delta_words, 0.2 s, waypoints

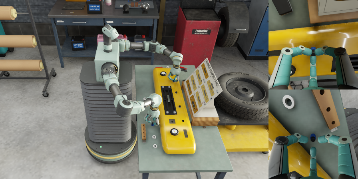R 165 1346 1196, 0 100 0, -52 0 86, 30, tips 0 -23 133, 20 11 133, -20 12 132. L 381 1302 1656, 0 100 0, 43 0 -90, 9, tips 0 13 132, 11 -6 132, -11 -6 132. Base. Camera 1382, 1 65 76, 100 -2 0

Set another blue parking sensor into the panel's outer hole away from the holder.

R away 1 tipaway 0 close 1t500500500i500500500m501500500 L down 13 away 1 tipaway 0 close 9t500486491i481511482m520511482 B500500500
